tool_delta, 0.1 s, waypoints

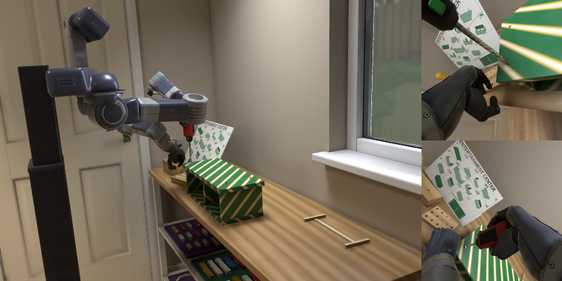R -126 249 1640, 12 99 2, 66 -10 75, 34, tips -3 22 122, 22 67 124, 6 75 126, -12 80 122, -27 68 109. L -187 456 1667, -10 98 15, -60 6 -80, 8, tips 18 -30 107, 18 -64 108, 6 -43 74, -10 -40 66, -22 -39 59. Base. Camera 1330, -1 20 98, 100 6 0

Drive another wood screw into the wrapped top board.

R500499508501502500484t506528493i499489497m499489497r500496500l500501500 L500500500502500500499t499501500i500500500m500500500r500501499l501501499 B500500500
